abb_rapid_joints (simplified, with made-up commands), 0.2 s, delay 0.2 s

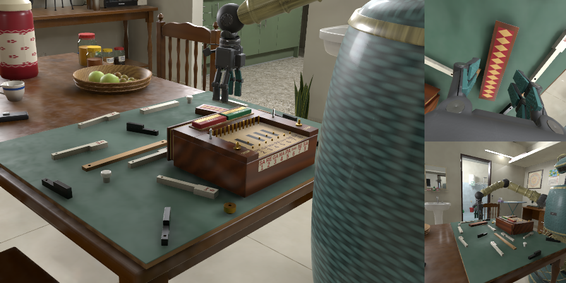R joints 126 46 36 87 118 67 12, 819 -423 92, 1 0 -100, 21 -98 0, 70. Torso joints 507. Base. Camera -169 682 508, 64 -68 -36, -72 -70 3
MoveAbsJ [126.1,45.6,36.0,87.5,117.6,66.6,12.2], v10, fine, tool0;
g_MoveTo 69.7;
Set_torso [507.4];
Set_base [0.0,0.0,0.0];

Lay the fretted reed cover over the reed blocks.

MoveAbsJ [125.9,45.7,35.9,87.7,117.4,66.3,11.9], v10, fine, tool0;
Set_base [0.1,0.0,0.0];
